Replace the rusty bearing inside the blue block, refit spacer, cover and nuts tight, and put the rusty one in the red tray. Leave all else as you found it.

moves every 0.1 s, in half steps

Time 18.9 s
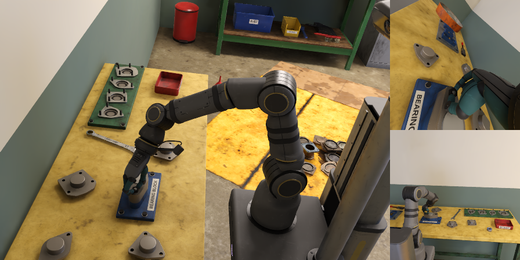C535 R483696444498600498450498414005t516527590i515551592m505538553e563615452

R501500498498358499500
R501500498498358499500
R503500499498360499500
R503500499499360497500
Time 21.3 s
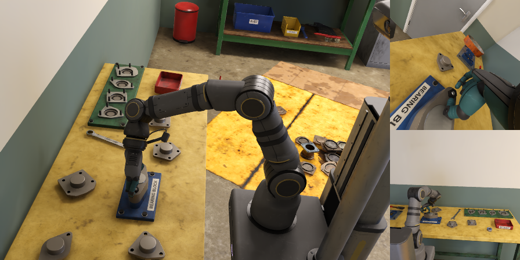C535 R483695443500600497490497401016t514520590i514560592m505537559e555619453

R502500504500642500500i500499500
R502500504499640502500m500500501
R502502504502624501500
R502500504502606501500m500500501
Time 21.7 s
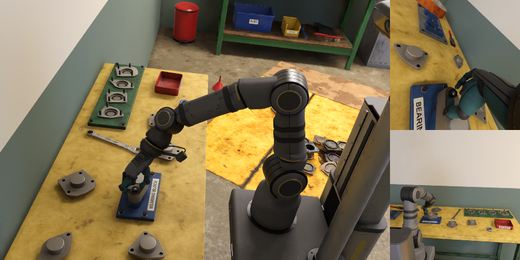C535 R484695444498600498416498446015t514520590i514559592m505537562e573613452

R501500503502588501500
R497498501501574503500
R498498499499566502500
R498498499499564502500
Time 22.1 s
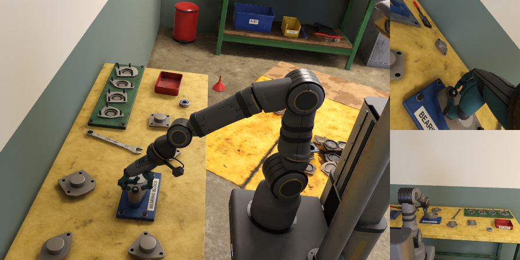C535 R484695444497600500401498489015t514520590i514559592m505537562e580612452

R500498500499564502500
R499498502501568503500
R498498503502582501500
R496498502502600501500
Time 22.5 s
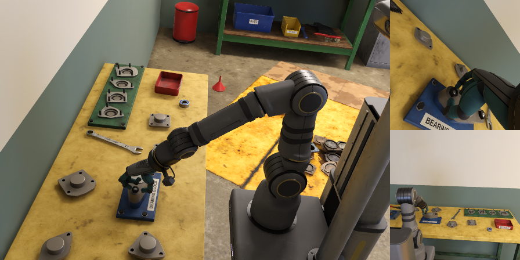C535 R485696444498600501402498520015t514520590i514559592m505537562e580612450

R496498502501618503500
R497496501502632504500
R500498500501640503500
R500498500502642501500
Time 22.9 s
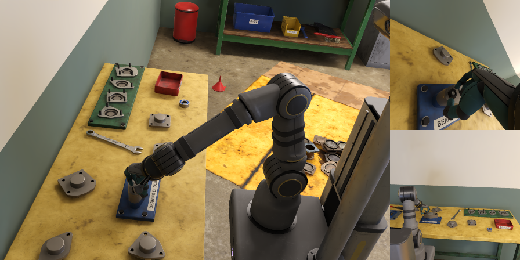C535 R484695444498600502443497582015t514520590i514559592m505537562e568614448

R501500498502644501500
R501502498501642498500
R501504498501642498500
R500504500501642498500
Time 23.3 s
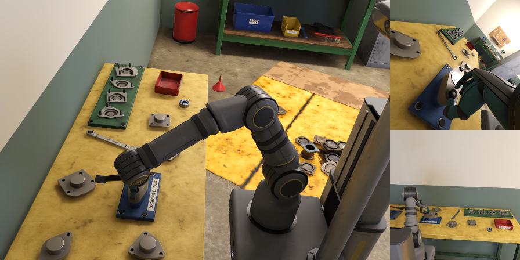C535 R484695444500600503521497598015t514520590i514559592m505537562e550622443

R500502500501642498500
R498502499501640498500
R498500499500604500500
R498500499500560500500
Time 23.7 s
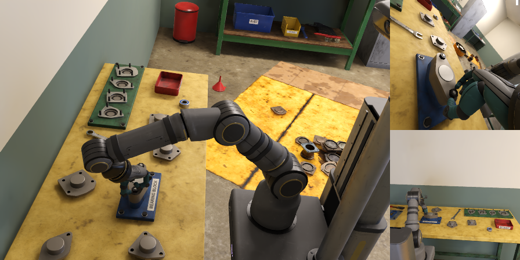C535 R484696443503600502584496555015t514520590i514559592m505537562e537633443

hold
hold
R501500503
R501500503500500500500
Rt501504500i501496500
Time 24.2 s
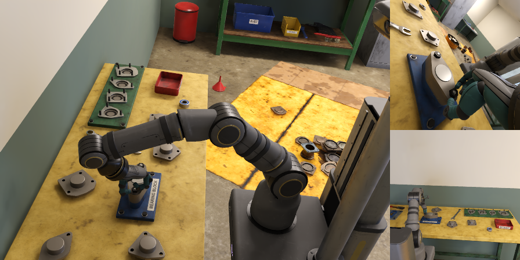C535 R484696443503600502589497546015t514520590i514559592m505537562e536634443

Rt501505500i501495500
Ri501495500
Ri500495500
Ri500495500
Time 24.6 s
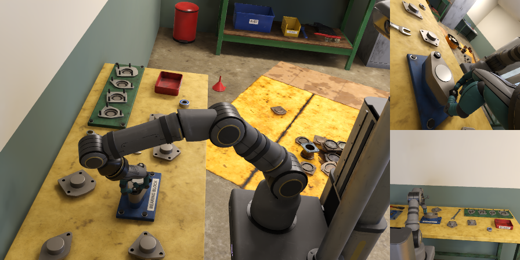C535 R484696443503600502589496546007t515525590i515553592m505537562e536634443

Rt500502500i500495500
Rt500499500i501498499
Rt500506497i501493496m500500498
Rt501512494i502488492m500500497
Rt502515492i503485490
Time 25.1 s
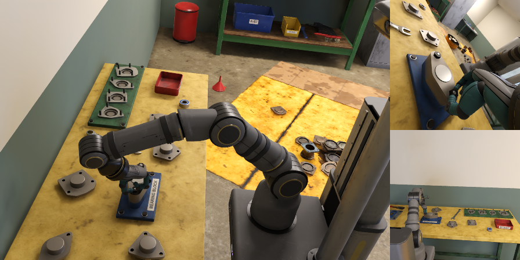C535 R484696443503600502589496546005t515526590i515551591m505537560e536634443

R499498502500484500500m500500497
R499498502500444500500t502515493i504484491
R501498503500404500500m500500497
R501498503500376500500
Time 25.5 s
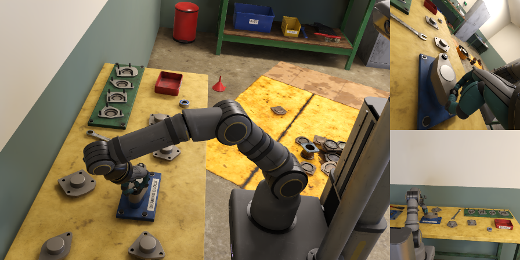C535 R484696443503600502575497566004t515527590i515550591m505537558e539631442

R502498504500364500500m500500497
R499496504500362500500
R499496504500362500500
R499498504500362500500i504484491m500500498
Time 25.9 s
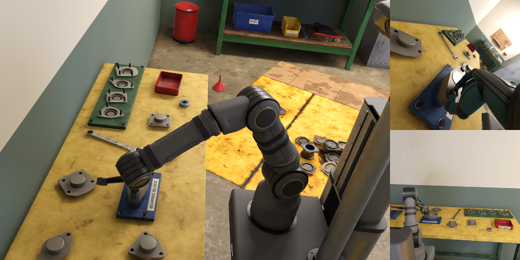C535 R484696444500600503498497600004t515527590i515550591m505537555e553621443

R499498504500362500500
R499498504500364500500
R501498503500366500500
R499498502500372500500
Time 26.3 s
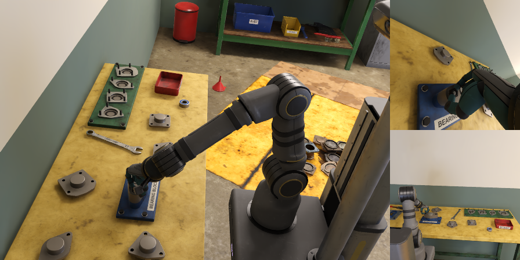C535 R484696444498600502428497570004t516527590i515550592m505537553e570613448

R499498502498382499500
R500500500498400499500
R500500500500416500500
R502500501499430502500
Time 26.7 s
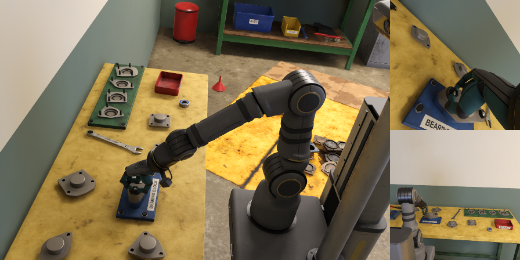C535 R484696444497600501402497519004t516527590i515550592m505537553e579612450

R501498503499438502500
R501500503497442501500
R501500503498442499500
R501500503498442499500
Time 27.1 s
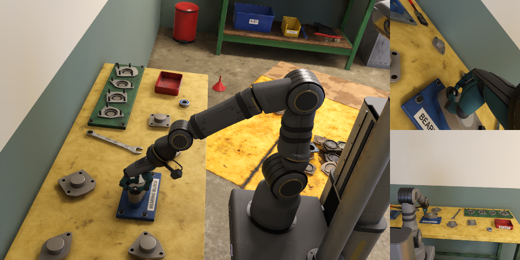C535 R484696444497600500401497485003t516528590i515551592m505537553e580612452

R500500500498436499500
R500500500497424501500
R498498499497408501500
R498498499496390499500
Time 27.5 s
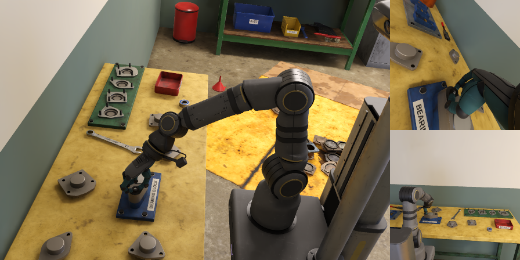C535 R484696444498600500417498445003t516528590i515551592m505537553e575612452

R498498499496376499500
R498498499496366499500t500513493i504483489m500501499
R498498499496362499500
R500498500497362498500
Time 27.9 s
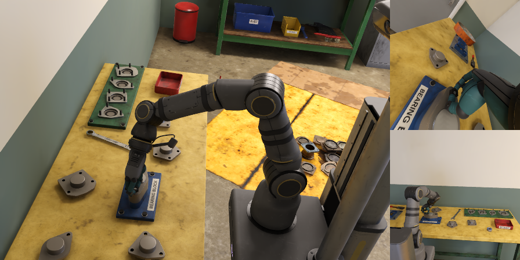C535 R483696444499600498477498403004t515527590i515551592m505538552e558617452

R500498500497362498500
R500498500497362498500
R500498500498362499500
R502498501498362499500
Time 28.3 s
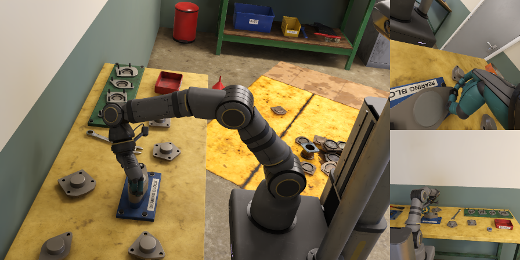C535 R484696443501600497553497415004t515527590i515551592m505538552e542627453

R502498501498380499500
R500498500499420497500
hold
R499498502
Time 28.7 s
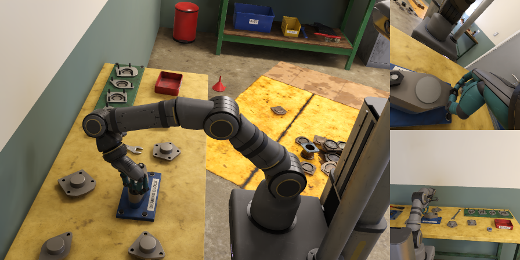C535 R484696443503600498584496446004t515527590i515551592m505538552e535635451

hold
hold
Rt500509496i502489494
R499496502t500502499i500498499
R499496502500504500500t500499500i500501500
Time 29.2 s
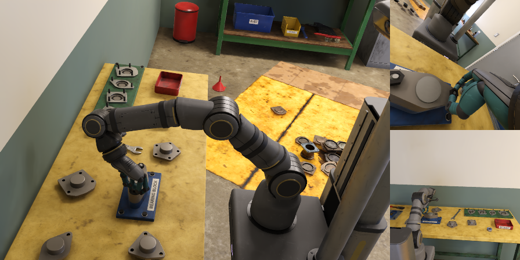C535 R484696443503600498585496447005t515527590i515551592m505538552e535635451

R499494502500512500500t500498500i500501500
R499496502500550500500t500498500i500501500
R499496502499590502500t500497500i500501499
R498496503499624502500t499494501i499506499m500499503
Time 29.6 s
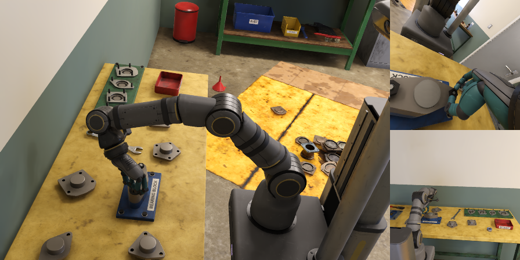C535 R484695443503600498571497430009t514524590i515554592m505538552e537632452

R499496504499638502500t499496500i499507499m500499506
R499498504500642500500m500499507
R501498503500642500500t500499500i500501500m500500506
R501498503500642500500m500500504
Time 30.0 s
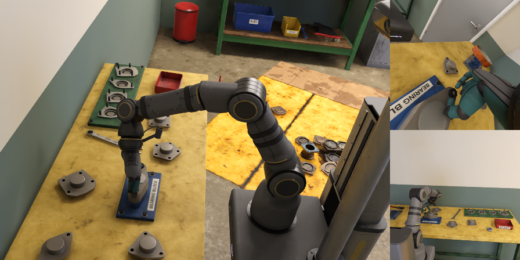C535 R483695443500600497500497400015t514520590i514560592m505537559e551621454

R502498504500642500500
R503500507500642500500i500499500
R504500505499640502500m500500501
R502502504499624502500
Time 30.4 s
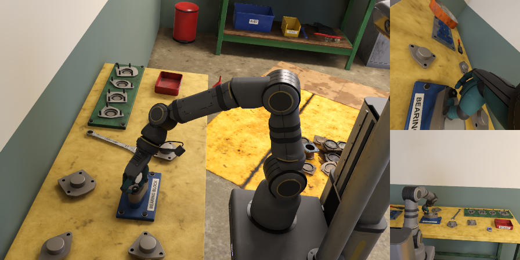C535 R484695444498600498428498431015t514520591i514559592m505537562e570613453

R502500504502608501500
R501500503502590501500
R497498501501576503500
R497496498499568502500
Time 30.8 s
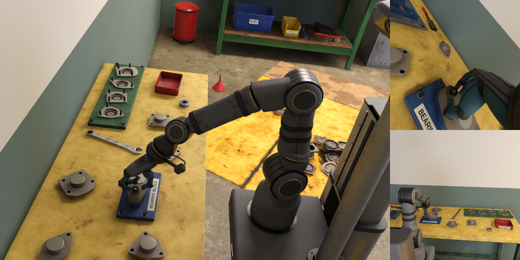C535 R484695444498600500402498480015t514520591i514559592m505537562e579612452

R498498499499564502500
R499498502499564502500
R499498502499568502500
R498498503500584500500
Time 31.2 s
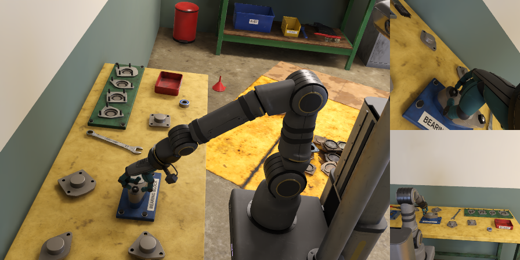C535 R485695444497600500401497516015t514520591i514559592m505537562e580612450

R498498503502602501500
R496498502503620502500
R497496501502632504500
R498498499502640504500
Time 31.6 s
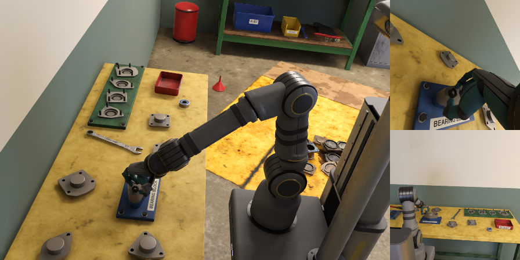C535 R484695444498600502429497571015t514520591i514559592m505537562e572613449

R501498498502644501500
R501502498502644501500
R501502498501642498500
R501504498501642498500
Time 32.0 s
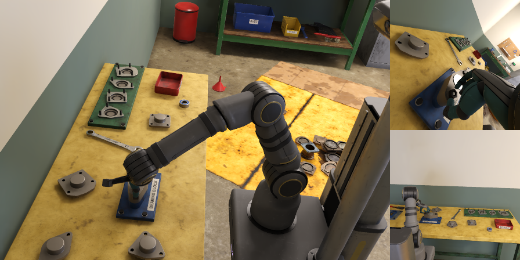C535 R484695444500600503503497600015t514520591i514559592m505537562e553620445

R501504498501642498500
R500502500501642498500
R499502502501636498500
R499500502500600500500
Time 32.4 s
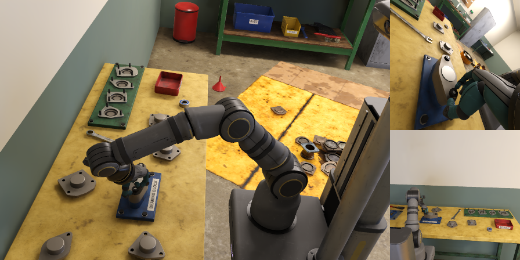C535 R485696443503600502574497567015t514520591i514559592m505537562e539631443

R499500502500556500500
hold
hold
hold
